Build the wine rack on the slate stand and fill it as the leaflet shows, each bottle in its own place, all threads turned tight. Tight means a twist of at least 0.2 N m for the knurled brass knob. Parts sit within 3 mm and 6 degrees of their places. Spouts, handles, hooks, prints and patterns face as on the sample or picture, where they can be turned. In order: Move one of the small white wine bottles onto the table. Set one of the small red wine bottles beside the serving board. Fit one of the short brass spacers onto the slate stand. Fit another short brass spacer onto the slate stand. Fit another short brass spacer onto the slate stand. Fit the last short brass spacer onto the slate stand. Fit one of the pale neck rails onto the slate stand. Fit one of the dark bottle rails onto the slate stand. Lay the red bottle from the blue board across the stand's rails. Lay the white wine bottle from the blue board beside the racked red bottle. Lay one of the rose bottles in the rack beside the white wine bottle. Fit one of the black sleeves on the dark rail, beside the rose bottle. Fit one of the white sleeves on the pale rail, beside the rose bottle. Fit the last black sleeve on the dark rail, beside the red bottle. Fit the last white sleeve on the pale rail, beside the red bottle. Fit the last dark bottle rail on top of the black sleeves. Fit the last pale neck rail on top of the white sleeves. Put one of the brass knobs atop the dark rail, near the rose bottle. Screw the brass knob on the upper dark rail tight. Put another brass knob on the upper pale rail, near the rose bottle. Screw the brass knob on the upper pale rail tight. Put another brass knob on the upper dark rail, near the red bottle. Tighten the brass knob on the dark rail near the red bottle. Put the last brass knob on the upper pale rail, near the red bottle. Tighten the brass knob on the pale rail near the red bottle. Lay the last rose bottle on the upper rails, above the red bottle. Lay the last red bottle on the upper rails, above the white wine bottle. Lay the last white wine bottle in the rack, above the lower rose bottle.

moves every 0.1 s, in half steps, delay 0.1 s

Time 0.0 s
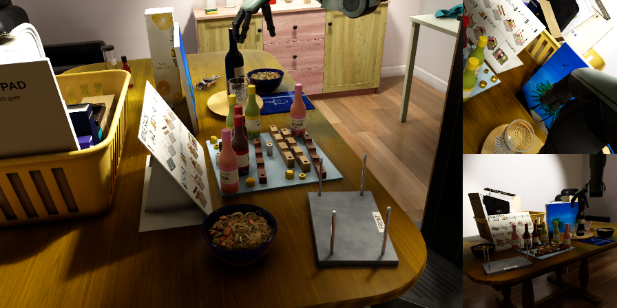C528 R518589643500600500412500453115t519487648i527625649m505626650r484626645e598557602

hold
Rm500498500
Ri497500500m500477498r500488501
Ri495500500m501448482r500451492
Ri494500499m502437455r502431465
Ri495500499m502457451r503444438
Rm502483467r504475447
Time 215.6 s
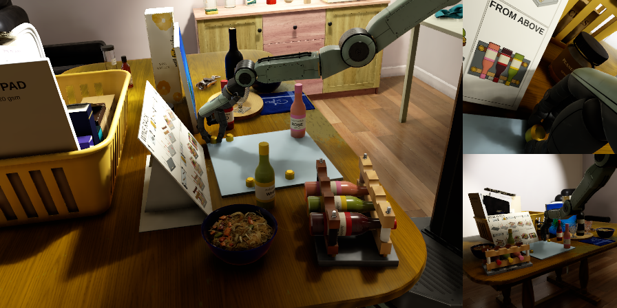C528 R474660578500600500405500533019t519537649i531574650m508576650r487549571e587584561

R511470485500492500500r500501497
R525464467498482499500
R538464451498474499500t502511497m500496498r500501498
R544468440500468500500t502512497i499494498m500495498r500501499
R548472436501464498500t502513497i499493498
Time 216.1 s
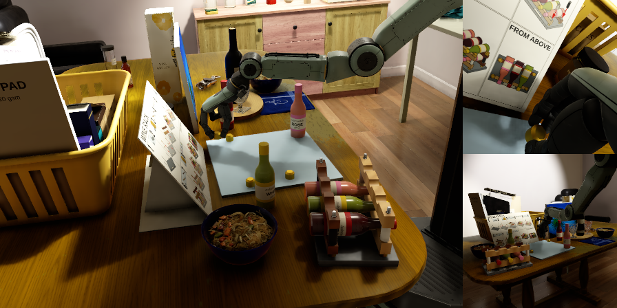C528 R480651570500600500402500518019t519537649i531574650m508576649r487551567e598595558

R550474432499462497500
R551474430499462497500
R550474432498462499500
R550476432498462499500
R550476432499462497500
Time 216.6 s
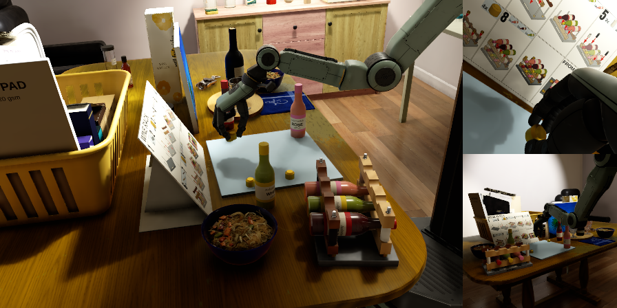C528 R494644551500600501402500482018t520537649i531574650m508576650r487551567e608604554

R550476432499464497500
R550478432499464497500
R550478432499462497500
R550478432499462497500
R548476431498462499500
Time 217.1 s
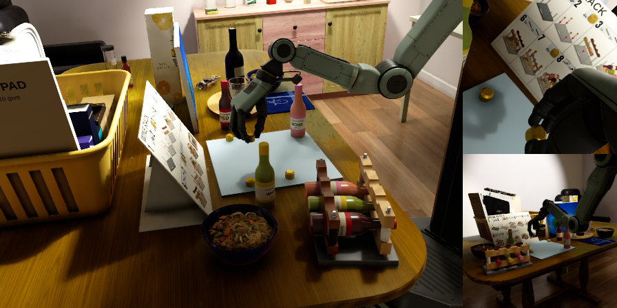C528 R508637532500600501414501449018t520537649i531574650m508576650r487551567e613607550

R548478431498462499500
R550478432499462497500
R551478430499462497500
R551478430499464497500
R550478432499464497500
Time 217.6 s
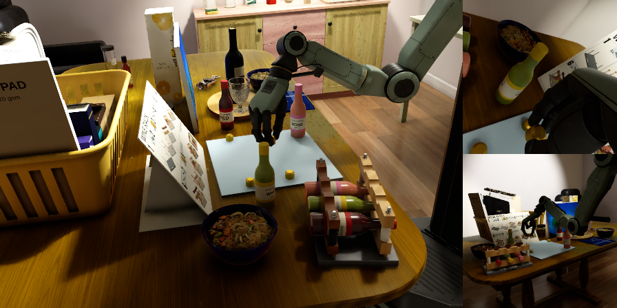C528 R522631513500600501438501422018t520537649i531574650m508576650r487551567e616608545

R550478432498462499500
R548480431498462499500
R548482431499464497500
R544484436499466497500
R541488443498468499500
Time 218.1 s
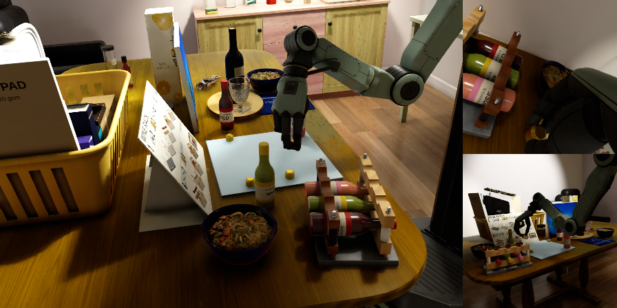C528 R536626494500600501469501405018t520537649i531574650m508576650r487551567e615608539

R531500457498476499500
R519510475500486500500
R509510489
hold
hold
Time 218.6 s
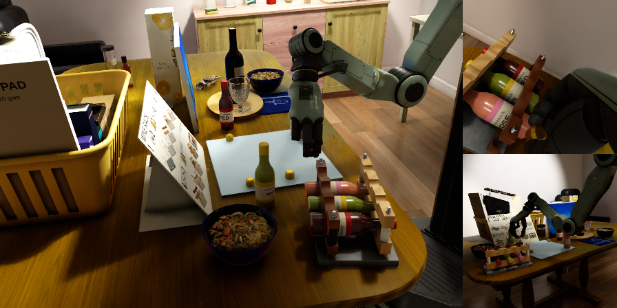C528 R542626486499600501484501401018t520537649i531574650m508576650r487551567e616608536

hold
R514500497498500499500
R528502494
R532504496
R528506496498500499500
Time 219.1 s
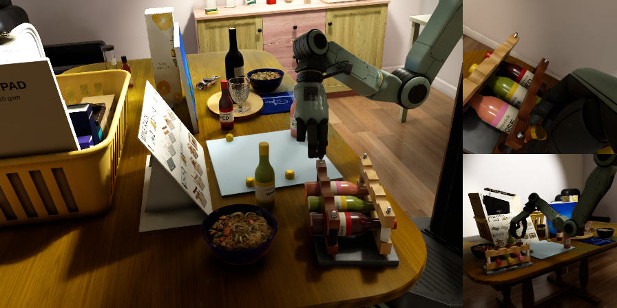C528 R547627485500600500484500401018t520537649i531574650m508576650r487551567e620610537

R514510497
R503514499
R500514500
R500512500
R500506500
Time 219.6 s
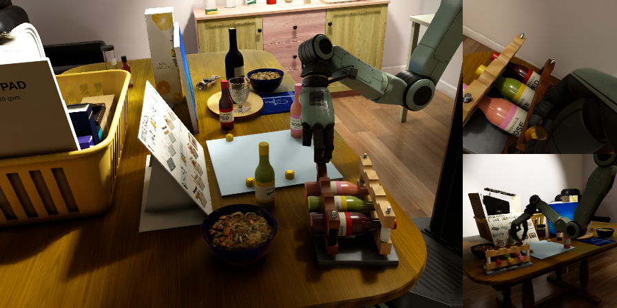C528 R549631485500600499484499401018t520537649i531574650m508576649r487551567e622611537

R500502500
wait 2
Rt501506498i499497499m500497499
Rt500501500i500499500m500499500
Rt500499500i500501500m500501500
hold
Rt500499500i500501500m500501500
Ri500501500m500502500
Rt500495500i500506500m500505500r500500501
Rt500492500i500509500m500509500r500498506
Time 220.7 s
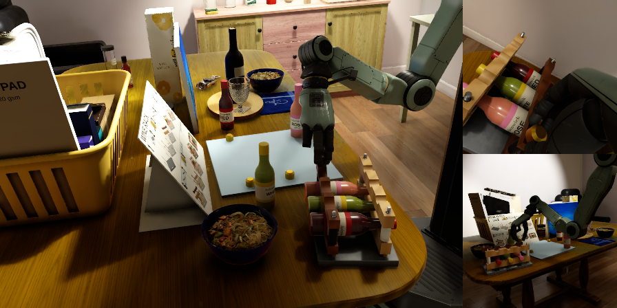C528 R549631485500600499484499401023t519535649i531576650m508578650r487551567e623611537

Rm500506500
Rt500497500r500499507
Rr500499506
Ri499500500r500499505
Rr500499503
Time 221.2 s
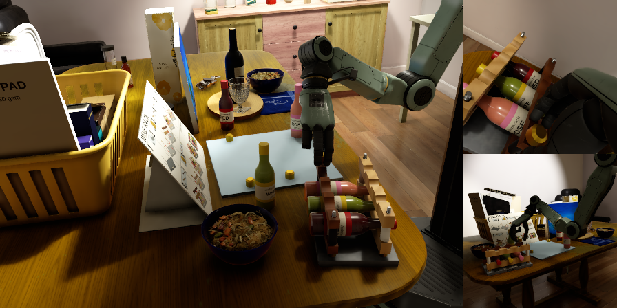C528 R549631485500600499484499401038t519528649i531585650m508585650r487549576e623611537

Rr500500502
hold
hold
R501498481
R501496466
R504498469
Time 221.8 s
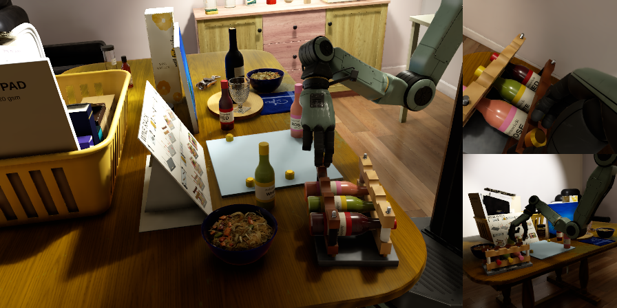C528 R549630482500600499484499401042t519524649i530585650m508585650r487548580e622611536

R507500477
R508500480t502509499
R503500477t502513498
R496500474t501516498
R489500474t498519497
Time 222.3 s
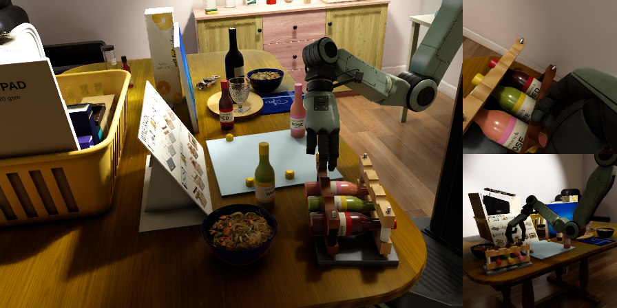C528 R550630477501600499484499401047t525519649i530585650m508585650r487548580e622611534

R480500481t494518497
R473500491t491512498
R472500504t490505499
R479502513t494499500
R488500519t497495501
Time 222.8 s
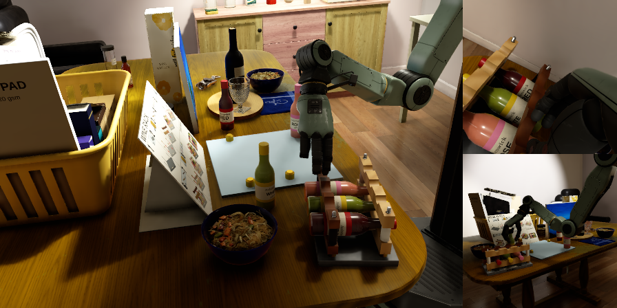C528 R545631475501600499484499401027t517539646i530585650m508585650r487548580e618608532

R495500522t499492502
R502502520t500490502
R509502521t502487503
R514502519t504485503
R521502513t507484503
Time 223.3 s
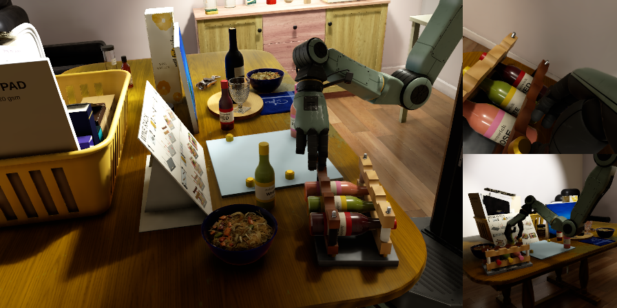C528 R544630480500600499484499401033t511532647i530585650m508585650r487548580e619609535

R526502506t510488502
R525502497t511494501
R520502489t509501500
R514502486t505505500
R507500483t503507500
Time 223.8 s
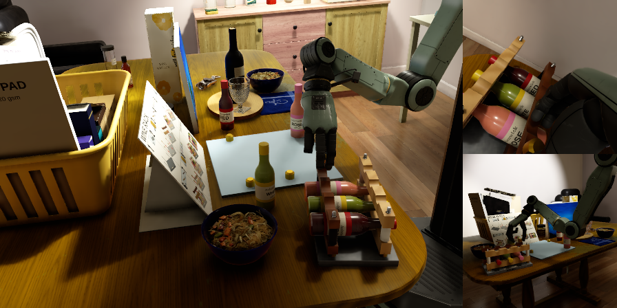C528 R549631480500600499484499401048t523518649i530585650m508585650r487548580e622611535

R501500481t500509500
R496500479t498511499
R490500478t496512499
R481500483t494513498
R475500492t492509498
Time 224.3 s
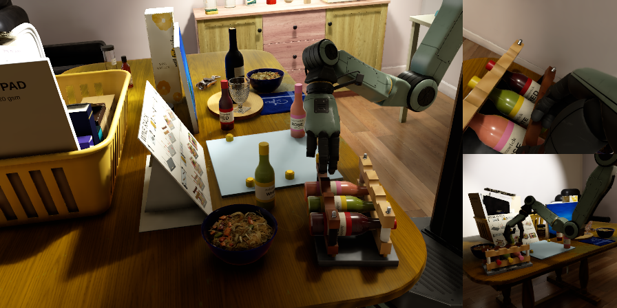C528 R549631474501600499484499401039t529527649i530585650m508585650r487548580e621610533

R473500502t489506498
R476498512t488501499
R483500519t490496501
R492502525t493492502
R501502524t496489502
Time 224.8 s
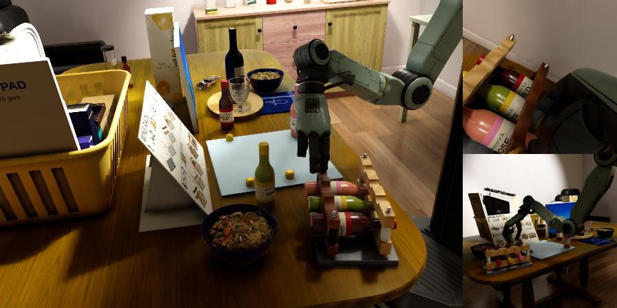C528 R544630477500600499484499401027t515539646i530585650m508585650r487548580e618608533

R508504523t500487502
R514504519t503486502
R519502512t506488503
R522502505t509492502
R522500498t510497501
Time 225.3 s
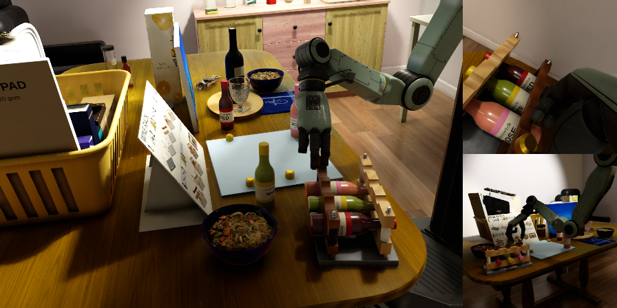C528 R547631481500600499484499401045t513521649i530585650m508585650r487548580e621610535

R518500492t510502500
R514502486t507506500
R508502482t505508500
R502500479t502510499
R496498479t500512499
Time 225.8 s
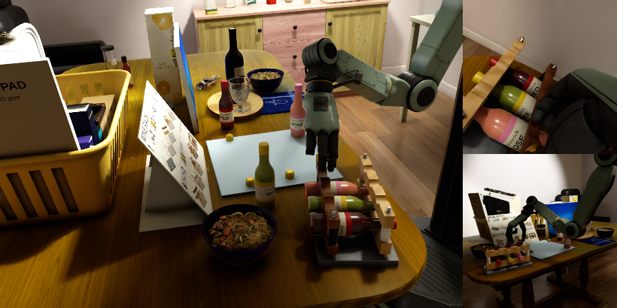C528 R550631478500600499484499401048t525518650i530585650m508585650r487548580e623611534

R490498478t497514498
R481500483t494514498
R475500492t492510498
R473500502t490506499
R476500512t490500500
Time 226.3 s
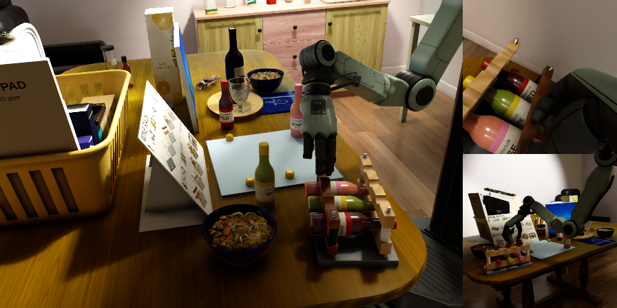C528 R547631474500600499484499401030t525536647i530585650m508585650r487548580e620609532

R485502520t492495501
R494502524t494491502
R501502524t496488502
R508502523t500485503
R514504519t503485503
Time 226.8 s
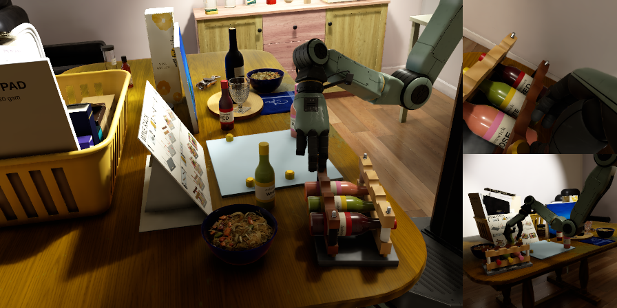C528 R544631479500600499484499401031t511535647i530585650m508585650r487548580e619609534

R518504514t507486502
R521502507t510491501
R522500498t510497501
R519500491t508502500
R514502486t505506500
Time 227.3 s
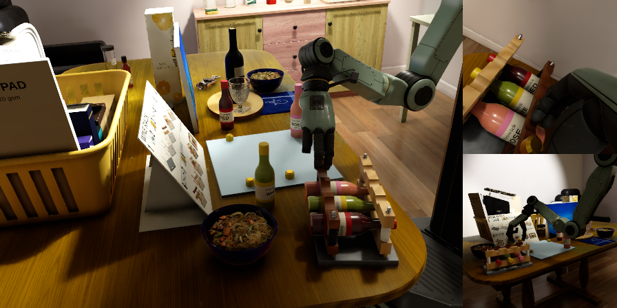C528 R549631480500600499484499401048t520517650i530585650m508585650r487548580e622611535

R507500483t503508499
R501500481t501510499
R496500479t499512499
R490498478t497514499
R481498483t494514498
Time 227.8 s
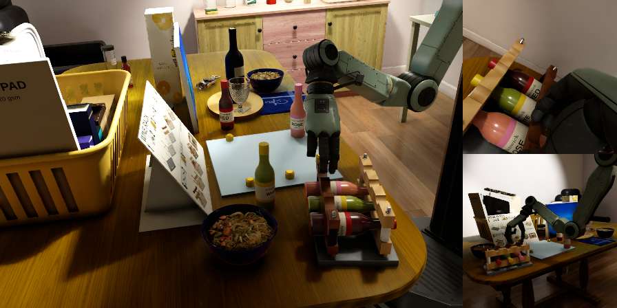C528 R550631475501600499484499401041t527525649i530585650m508585650r487548580e622611533

R473500491t492510498
R471500501t489506499
R476500512t489500500
R485502520t492495501
R492502525t495492501
